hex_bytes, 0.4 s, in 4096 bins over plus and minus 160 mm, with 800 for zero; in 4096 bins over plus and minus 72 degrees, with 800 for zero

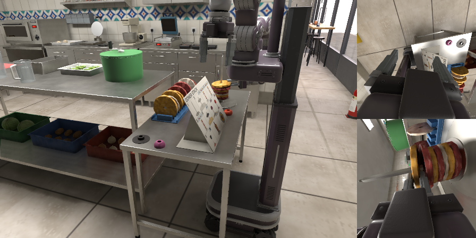R 346 474 1650, -100 6 -1, 6 100 -1, 20. L 124 159 833, -6 99 -9, -75 1 67, 94. Base. Camera 1328, -1 41 91, 100 3 0

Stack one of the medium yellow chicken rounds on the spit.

8137EE7107FC8017F7CA8806805803800800800000800800800
